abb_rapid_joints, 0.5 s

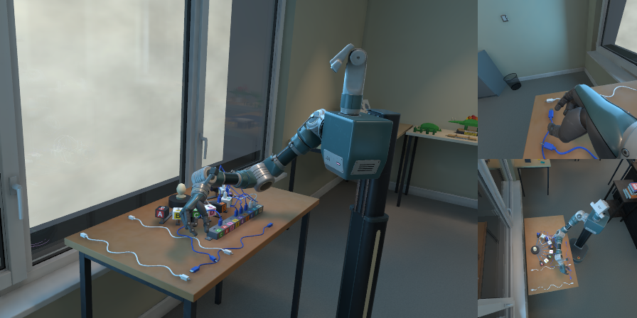R joints 36 21 -34 82 68 -58 18, 595 40 109, -24 66 -71, 94 34 0, 17, tips 15 25 124, 15 69 125, 7 44 75, -10 40 66, -21 39 60. Torso joints 733. Base. Camera 903 1283 714, -31 -91 -26, -95 31 7
MoveAbsJ [36.1,20.7,-33.9,82.4,68.5,-57.7,18.5], vmax, fine, tool0;
g_MoveTo 16.7;
Set_thumb [14.7,24.7,124.3];
Set_index [15.1,68.9,125.4];
Set_middle [6.6,43.9,74.9];
Set_ring [-10.0,40.2,66.0];
Set_little [-21.1,39.4,59.5];
Set_torso [732.8];
Set_base [0.0,0.0,0.0];

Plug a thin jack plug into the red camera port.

MoveAbsJ [30.4,23.8,-32.2,80.7,74.0,-56.2,8.2], vmax, fine, tool0;
g_MoveTo 16.8;
Set_thumb [14.5,24.0,124.5];
Set_index [14.6,69.7,125.5];
Set_middle [6.5,43.8,75.0];
Set_ring [-10.2,39.9,65.4];
Set_little [-20.7,39.4,59.7];
Set_base [-0.2,-0.1,0.0];
